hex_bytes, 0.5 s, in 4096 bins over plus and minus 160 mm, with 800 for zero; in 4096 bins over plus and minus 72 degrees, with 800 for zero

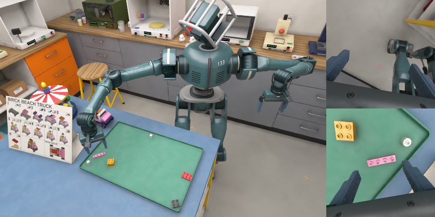R -384 843 674, -1 100 1, -93 -1 -37, 77. L 535 758 831, 1 100 0, -100 1 6, 110. Base. Camera 906, -3 66 75, 100 5 0

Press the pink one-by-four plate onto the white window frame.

80A80585A8087FE8064BB800800800800800800000800800800
